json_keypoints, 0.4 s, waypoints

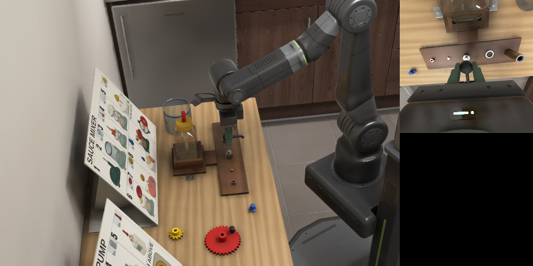R 215 381 91, 0 0 -100, 89 -46 0, 28. Base. Camera -933 1049 1278, 67 -34 -66, -50 -86 -7
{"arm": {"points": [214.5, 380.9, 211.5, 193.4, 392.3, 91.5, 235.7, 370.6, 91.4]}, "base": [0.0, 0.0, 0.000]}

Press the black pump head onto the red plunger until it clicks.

{"arm": {"points": [240.0, 423.8, 313.4, 222.8, 432.9, 193.4, 257.3, 415.5, 193.4]}, "base": [-0.1, -0.2, 0.000]}
